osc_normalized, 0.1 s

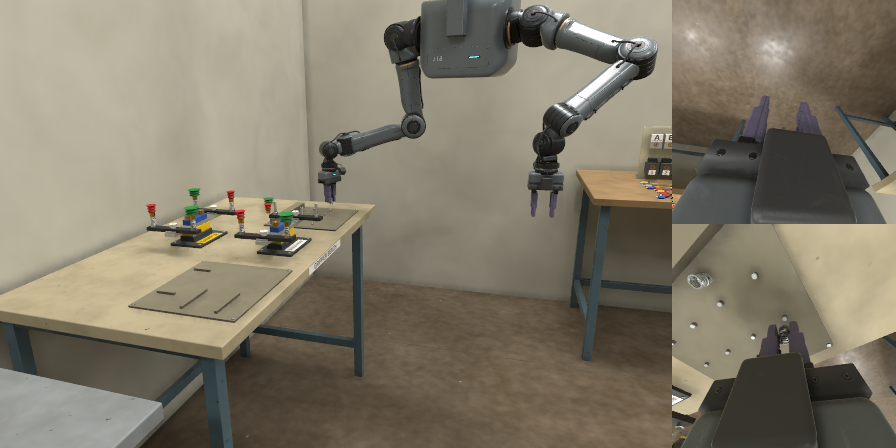R 169 -507 54, 0 0 -100, -99 13 0, 17. L 301 371 137, 0 0 -100, 30 -96 0, 41. Base. Camera 1864 683 544, -79 -54 -28, -56 83 -3

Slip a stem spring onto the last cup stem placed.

[0.123, 0.063, 0.056, 0.000, 0.000, 0.000, 0.85, 0.000, 0.000, 0.000, 0.000, 0.000, 0.000, 0.12, 0.000, 0.000, 0.000]
